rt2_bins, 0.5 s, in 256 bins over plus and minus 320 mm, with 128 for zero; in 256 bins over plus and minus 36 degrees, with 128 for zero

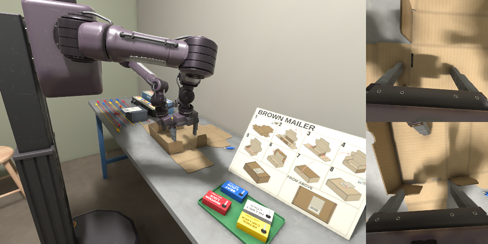R 471 -122 893, 9 7 -99, 100 1 9, 103. L 484 76 817, 31 0 -95, -1 -100 0, 109. Base. Camera 25 -813 1303, 49 78 -38, 86 -50 7

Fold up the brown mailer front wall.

0 134 128 127 128 128 128 14 128 128 128 127 120 129 0 128 128 128
